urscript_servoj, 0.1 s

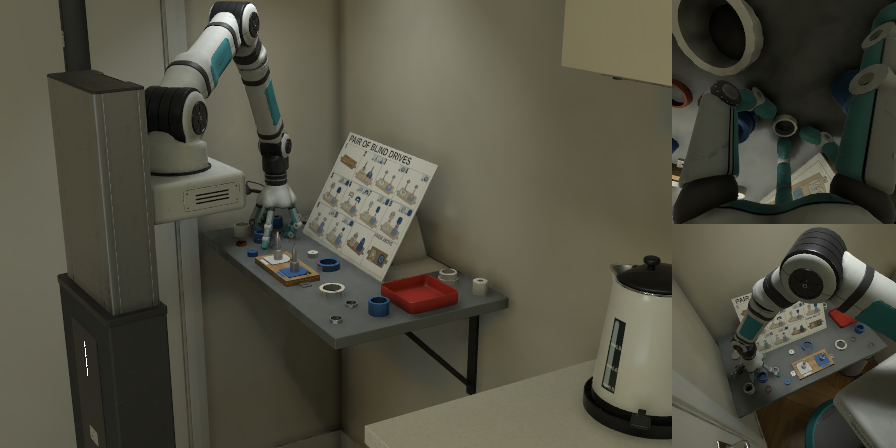R joints -38 59 92 0 30 68, 496 346 -1, 0 0 -100, 87 -49 0, 39, tips 0 -28 132, 112 -36 130, 16 22 132, -16 22 132, -109 -36 132. Torso joints 787. Base. Camera -678 -1673 792, 53 79 -31, 83 -56 -1
servoj([-0.6688, 1.0235, 1.6030, 0.0019, 0.5158, 1.1811])
rq_move(192)
set_thumb([0.000, -0.028, 0.132])
set_index([0.112, -0.036, 0.130])
set_middle([0.016, 0.022, 0.132])
set_ring([-0.016, 0.022, 0.132])
set_little([-0.109, -0.036, 0.132])
set_torso([0.787])
set_base([0.000, 0.000, 0.0000])

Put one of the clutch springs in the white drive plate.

servoj([-0.6688, 1.0250, 1.6030, 0.0023, 0.5150, 1.1810])
rq_move(194)
set_thumb([0.000, -0.026, 0.132])
set_index([0.113, -0.036, 0.128])
set_middle([0.015, 0.021, 0.132])
set_ring([-0.015, 0.021, 0.132])
set_little([-0.112, -0.036, 0.129])
